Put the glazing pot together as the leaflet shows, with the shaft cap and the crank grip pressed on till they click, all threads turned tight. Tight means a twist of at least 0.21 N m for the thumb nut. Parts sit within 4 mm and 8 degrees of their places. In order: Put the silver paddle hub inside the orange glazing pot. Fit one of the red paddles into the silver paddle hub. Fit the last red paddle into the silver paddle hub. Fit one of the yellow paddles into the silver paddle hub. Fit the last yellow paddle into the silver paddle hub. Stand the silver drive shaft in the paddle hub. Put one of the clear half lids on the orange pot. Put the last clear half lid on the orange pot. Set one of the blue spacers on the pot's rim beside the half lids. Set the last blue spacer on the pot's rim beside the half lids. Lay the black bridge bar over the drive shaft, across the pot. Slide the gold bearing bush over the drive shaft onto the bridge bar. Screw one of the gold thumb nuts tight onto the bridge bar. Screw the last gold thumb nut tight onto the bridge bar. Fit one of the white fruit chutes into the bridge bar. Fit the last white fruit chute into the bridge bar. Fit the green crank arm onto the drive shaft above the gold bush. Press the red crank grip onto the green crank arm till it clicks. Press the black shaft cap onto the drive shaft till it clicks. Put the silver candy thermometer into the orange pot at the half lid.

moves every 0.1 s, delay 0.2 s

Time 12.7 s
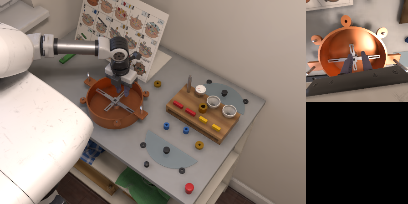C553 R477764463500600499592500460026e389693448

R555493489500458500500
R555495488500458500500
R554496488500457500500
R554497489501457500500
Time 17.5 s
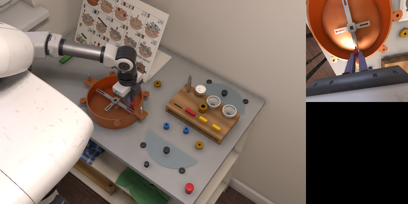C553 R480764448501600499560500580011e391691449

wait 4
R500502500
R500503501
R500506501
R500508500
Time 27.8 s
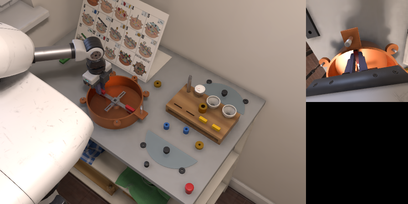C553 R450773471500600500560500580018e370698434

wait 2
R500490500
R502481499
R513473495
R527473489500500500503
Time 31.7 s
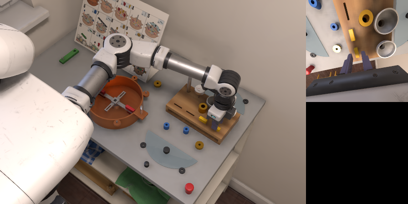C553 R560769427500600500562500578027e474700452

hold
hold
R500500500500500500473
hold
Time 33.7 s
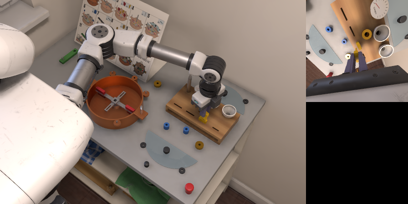C553 R542756435500600501582499557011e453692459

R449499524500526501500
R449499524500526500500
R449498524500526500500
R449498525500525501500e447503494
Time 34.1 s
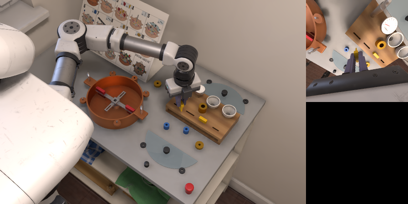C553 R519755446500600500598500519011e430692461

R449498525500525501500e449505491
R449499524500526501500
R449499524500526500500
R449501524500526500500
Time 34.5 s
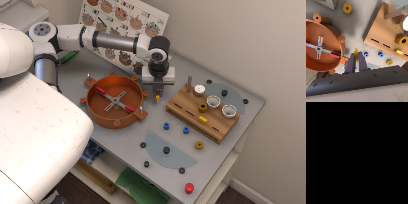C553 R501754454500600500599500488011e409693457

R452505524500524501500
R456510521500522501500
R465516517500519501500
R473520513500515500500
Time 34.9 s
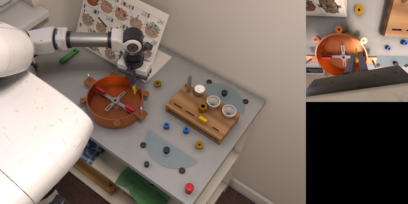C553 R481755464500600500589500455011e391695449

R484520508
R493516503500503500500
R498510501
R500504500
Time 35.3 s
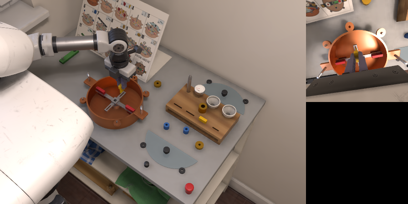C553 R471763468500600500581500441011e385699446

hold
hold
hold
hold
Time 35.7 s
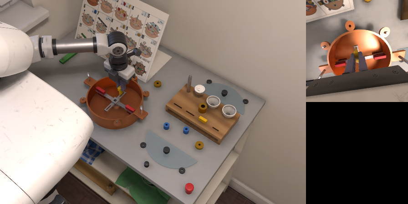C553 R471764468500600500580500440011e385699446

hold
R499501500
R499502500
R499505500
R500508500
R500514500
R501517500
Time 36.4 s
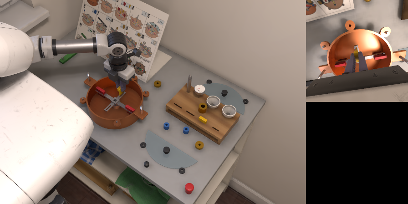C553 R471766468500600500580500440011e384700446

R500518500
R500514500
R500508499
R500503500501501500500
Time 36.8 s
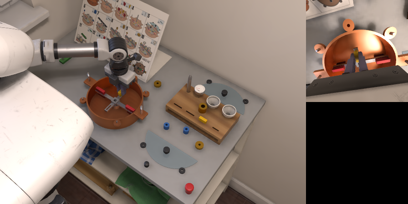C553 R471772468500600500580500440011e385703446

hold
R500500500500500500500
hold
R500500500500500500513
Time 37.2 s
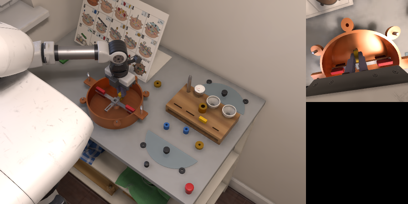C553 R471773468500600500580501440011e385703446

hold
hold
hold
hold
hold
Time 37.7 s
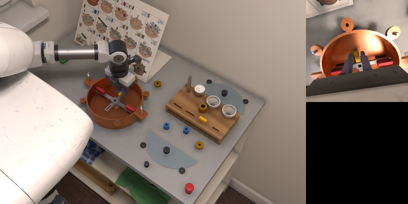C553 R471773468500600500580501440024e385703446

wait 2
R500491500e498501499
R502481499500499500500e499494500
R513474495500492500500
R526473489500485500503
R540479483500478500500
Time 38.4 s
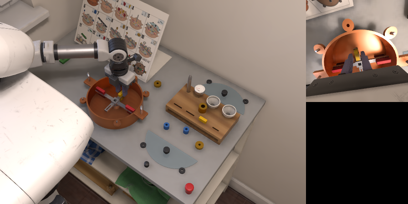C553 R471769468500600500581501441024e386701447

R547487479500473500500
R552493478500470500500
R552496478500470500500
R552497478500470499500
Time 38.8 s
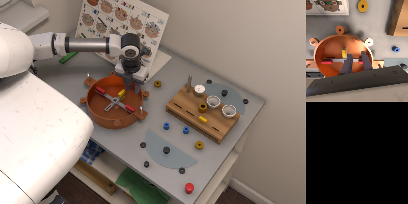C553 R488761461499600501595501470027e401698455

R552498477500470499500
R552497477500469499500e552504510
R552497477500469500500
R552497478500470499500
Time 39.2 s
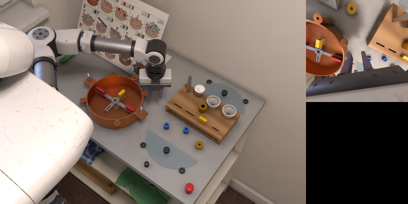C553 R509760452499600501599500511027e423698460

R552498478500470499500
R552498478500470499500
R550501478500471500500
R544506481500474499500
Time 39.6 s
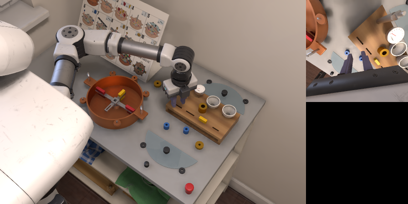C553 R530759443500600500586500551027e445698460

R536511485500479499500
R522514491500487499500
R511513496500494500500
R503509499
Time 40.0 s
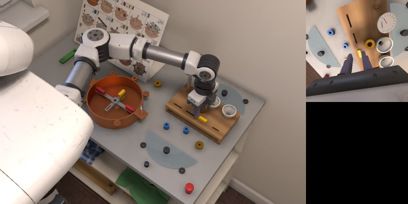C553 R547761436500600500565500576027e460699457

hold
hold
hold
hold
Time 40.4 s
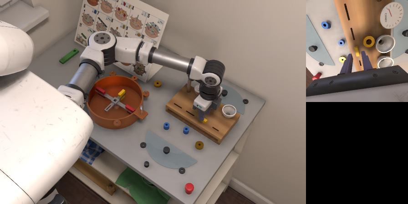C553 R548764436500600500562500578027e461701457

R500508500
R500517501
R500520501
R499517500
R500510499
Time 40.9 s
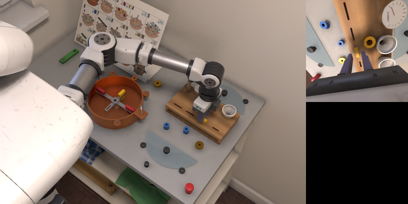C553 R548770436500600500562500578027e461703457

R500504500
hold
R499500500500500500473
hold
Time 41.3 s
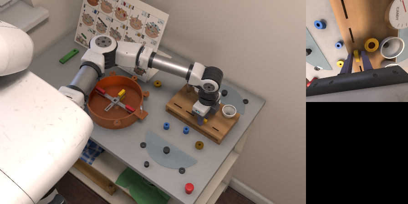C553 R548772436500600500562500578027e462704457

R500500500
hold
hold
hold
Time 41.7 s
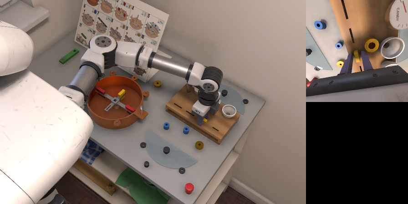C553 R548772436500600500562500578012e461704457

hold
hold
R500490500
R499478501
R494466503500503500500
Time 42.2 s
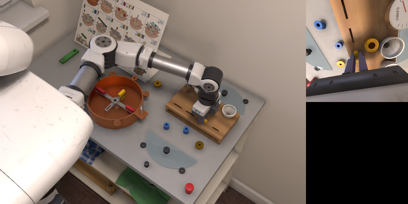C553 R548770436500600500562500578011e461704457

R486463505500507500500
R470470513500515500500
R456480519500523500500
R447490523500527500500
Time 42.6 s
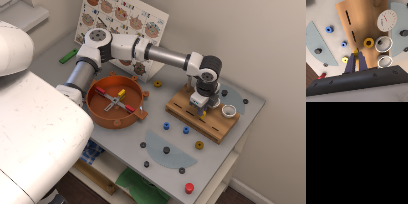C553 R540757439500600500573500568011e455697459

R445495523500528501500
R445498521500528501500e443502501
R444498519500529501500
R443498516500529500500
